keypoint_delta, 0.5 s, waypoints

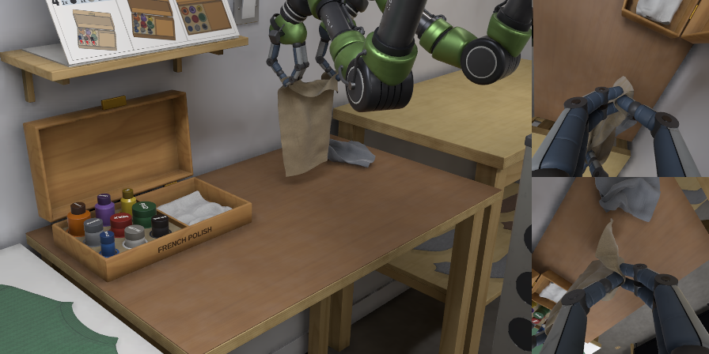R 178 424 1669, 0 100 0, 100 0 5, 0, tips 0 -5 142, 12 6 144, -12 6 145. L 54 412 1567, 0 100 -1, -86 1 51, 0, tips 0 4 142, 12 -5 144, -12 -6 144. Base. Camera 1527, 0 39 92, 100 -1 0

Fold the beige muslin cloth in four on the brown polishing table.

R510512517501500509499500495t500521486i500482491m500482491 L492508504501500501499500499t500480488i500517491m500517491 B500500500
